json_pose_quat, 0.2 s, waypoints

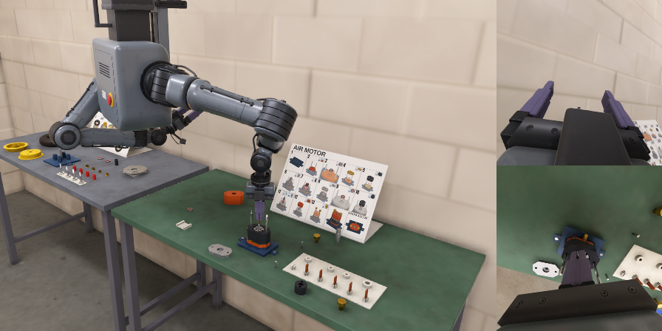R 326 -304 965, 0 0 -100, 78 -62 0, 2. L 328 233 1246, 86 0 51, 0 -100 0, 94. Base. Camera -401 -1396 1640, 49 80 -35, 85 -52 2
{"right": {"position": [0.326, -0.304, 0.965], "rotation": [0.002, 0.900, 0.436, 0.001], "gripper": 0.002}, "left": {"position": [0.328, 0.233, 1.246], "rotation": [0.002, -0.494, 0.000, -0.870], "gripper": 0.094}, "base": [0.000, 0.000, 0.000]}

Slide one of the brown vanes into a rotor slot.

{"right": {"position": [0.326, -0.304, 0.960], "gripper": 0.000}, "left": {"rotation": [0.002, -0.494, 0.000, -0.869]}}
